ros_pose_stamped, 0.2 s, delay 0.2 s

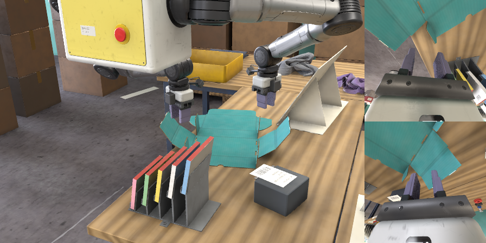R 470 -214 1018, 0 0 -100, 94 -35 0, 29. L 253 10 1003, 0 1 -100, -39 -92 -1, 44. Base. Camera -806 -699 1535, 77 51 -40, 54 -84 -3
right_pose: {position: {x: 0.4705, y: -0.2136, z: 1.0183}, orientation: {x: -0.822, y: -0.570, z: 0.001, w: 0.000}}
right_gripper: {position: 0.0290}
left_pose: {position: {x: 0.2532, y: 0.0098, z: 1.0030}, orientation: {x: -0.980, y: 0.199, z: -0.002, w: 0.004}}
left_gripper: {position: 0.0437}
base: {forward: 0.0000, left: 0.0000, turn_left: 0.000}

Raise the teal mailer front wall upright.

right_pose: {position: {x: 0.4535, y: -0.1439, z: 0.9808}, orientation: {x: -0.670, y: -0.742, z: 0.000, w: -0.001}}
right_gripper: {position: 0.0825}
left_pose: {position: {x: 0.2297, y: -0.0825, z: 0.9794}, orientation: {x: -0.916, y: 0.402, z: 0.000, w: 0.000}}
